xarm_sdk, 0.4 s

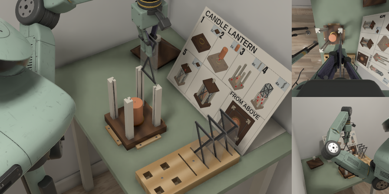R 583 -110 1113, 0 0 -100, 91 -40 0, 2. Base. Camera -184 -612 1855, 58 39 -72, 56 -83 0
arm.set_servo_cartesian([583.0, -110.3, 1112.8, 179.8, -0.2, 66.2])
arm.set_gripper_position(16)
base.move(0.0, 0.0, 0.0)

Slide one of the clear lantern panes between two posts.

arm.set_servo_cartesian([583.0, -110.2, 1103.8, 179.8, -0.1, 66.1])
arm.set_gripper_position(0)
